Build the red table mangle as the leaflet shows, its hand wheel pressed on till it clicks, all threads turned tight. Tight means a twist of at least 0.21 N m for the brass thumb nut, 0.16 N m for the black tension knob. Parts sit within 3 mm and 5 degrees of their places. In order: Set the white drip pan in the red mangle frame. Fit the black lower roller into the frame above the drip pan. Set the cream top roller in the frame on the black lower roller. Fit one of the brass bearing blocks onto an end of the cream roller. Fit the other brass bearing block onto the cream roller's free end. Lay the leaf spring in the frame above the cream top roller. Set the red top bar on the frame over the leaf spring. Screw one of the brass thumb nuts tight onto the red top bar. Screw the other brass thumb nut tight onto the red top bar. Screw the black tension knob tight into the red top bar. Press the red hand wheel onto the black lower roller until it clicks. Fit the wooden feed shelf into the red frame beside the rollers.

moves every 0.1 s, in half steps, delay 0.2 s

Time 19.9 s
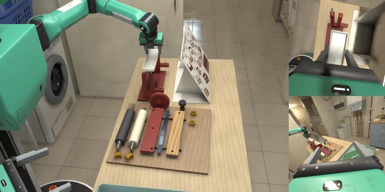C536 R442632367579516560559511420110e344697348 L501686598507592539598500481055e426628633

L493518560
L494524537
L495524519
L497520509
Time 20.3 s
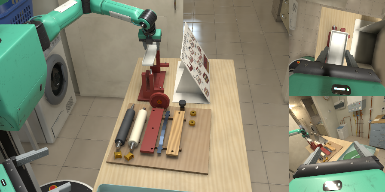C536 R442632367579516560559511420110e344697348 L500690613507592539598500482055e416630638

L499514504
L498510502
L496508501
L496506499
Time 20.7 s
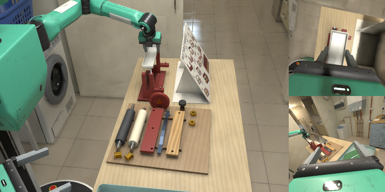C536 R442632367579516560559511420110e344697348 L500694615507592539598500482055e415631639

L498502498
hold
hold
hold
hold
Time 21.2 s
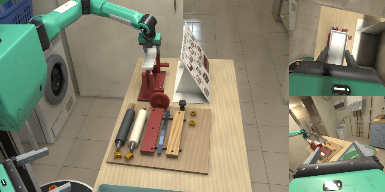C536 R442632367579516560559511420110e344697348 L500696615507592539598500482055e415632639

hold
L497496496
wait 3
L498508500500500498500
L498518500
L498524500
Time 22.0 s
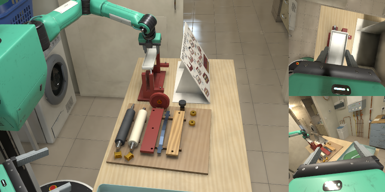C536 R442632367579516560559511420110e344697348 L500696615507592539598500482055e415632639

L498528500
L498544500
L498562498
L498576498e521510491
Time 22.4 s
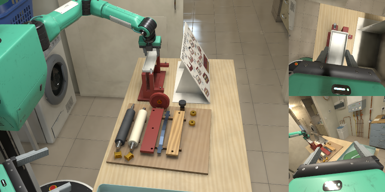C536 R442632367579516560559511420110e344697348 L500701615507592539598500482055e416633638

L498580498e524508488
L498580500e523512488
L498574500
L496560501
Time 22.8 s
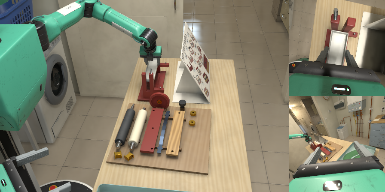C536 R442632367579516560559511420110e344697348 L500716615507592539598500482055e419635637

L498542498
L498524498
L498512498
L498504500
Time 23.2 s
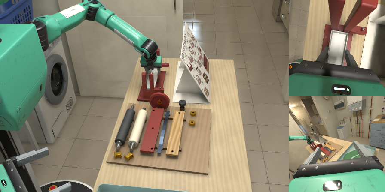C536 R442632367579516560559511420110e344697348 L500730615507592539598500482055e423638635

hold
L498498500
hold
hold
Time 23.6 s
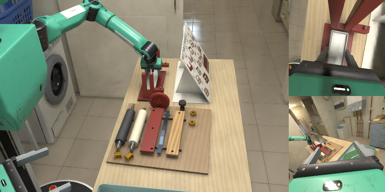C536 R442632367579516560559511420110e344697348 L500732615507592539598500482055e424639634

L498506498
L498514498
L498518500
L498516500
L498514498
L498510498
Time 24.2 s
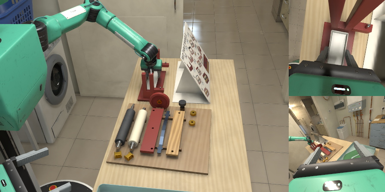C536 R442632367579516560559511420110e344697348 L500734615507592539598500482055e424640634

L498504500
L498502500
hold
hold
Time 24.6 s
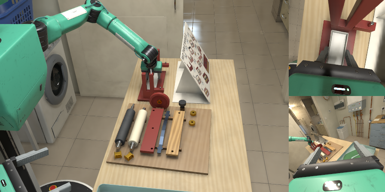C536 R442632367579516560559511420110e344697348 L500737614507592539598500482055e425640633

L498502500500500498510
L498500500500500498509
hold
hold
hold
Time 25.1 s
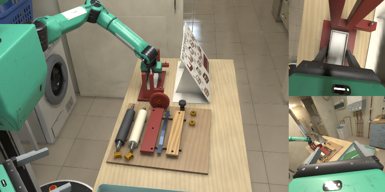C536 R442632367579516560559511420110e344697348 L500737614508592539598499482064e425641633

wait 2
L498478500
L496458499500500502500
L482446491499508504500
L464446479495520509497
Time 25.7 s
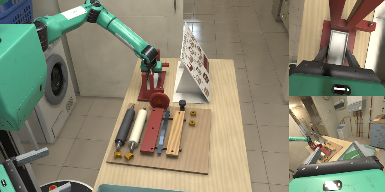C536 R442632367579516560559511420110e344697348 L500736614508592539598499482064e425640634

L436454463493538517500
L412466451490550524500
L402472442488558524500
L401474438488562524497
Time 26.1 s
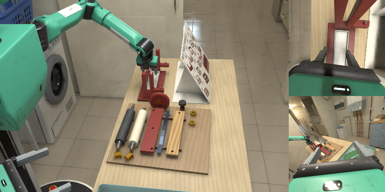C536 R442632367579516560559511420110e344697348 L490724609507594534593507463061e414636639

L406476429485570522500
L413478420483576523500
L425480408479586523500
L440482396477594522495
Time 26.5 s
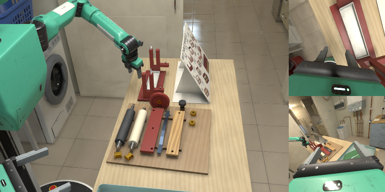C536 R442632367579516560559511420110e344697348 L473720597505597525569514429058e405635642

L460488387476598518500e533498493
L478492380476602514500e556498485
L493492378473604508500e573500473
L503494376472602504496
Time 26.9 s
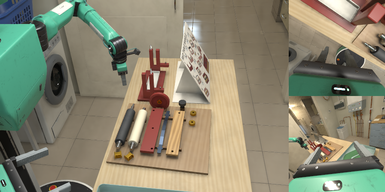C536 R442632367579516560559511420110e344697348 L460716577502600508508508401053e404635643

L507496375471602498500
L509496375469602493500
L509496375468600489500e582504453
L509494377469598484500
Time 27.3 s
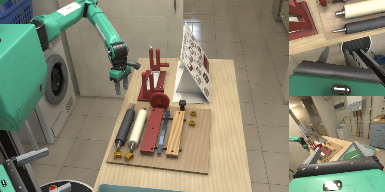C536 R442632367579516560559511420110e344697348 L460715551497599490439490422049e420635636

L511494385469592481500
L508498396471582480500
L506508418477562481500
L503518443484544486500
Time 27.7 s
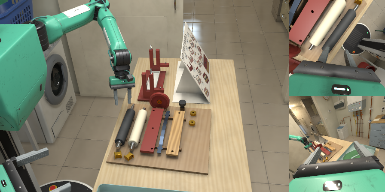C536 R442632367579516560559511420110e344697348 L462714526493596472402488483049e436637627

L503522469489526492500
L502522486493512495500
L499518494497504496500
L498514498498502498500
